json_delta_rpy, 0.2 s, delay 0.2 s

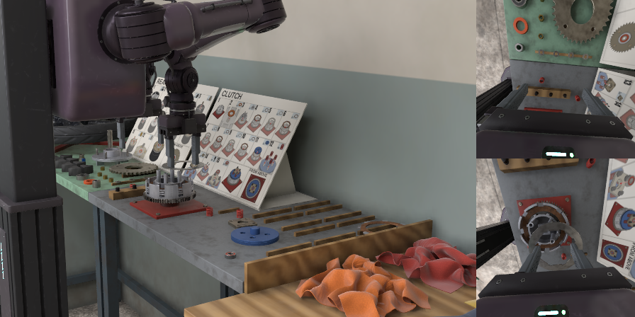R 312 75 125, 0 0 -100, 100 0 0, 59. L 321 336 134, 0 0 -100, 100 1 0, 110. Base. Camera -521 -1466 508, 53 82 -21, 84 -54 0

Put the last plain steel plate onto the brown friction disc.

{"right": {"position": {"x": -5.6, "y": 5.0, "z": -15.0}, "grip": 0.59}}
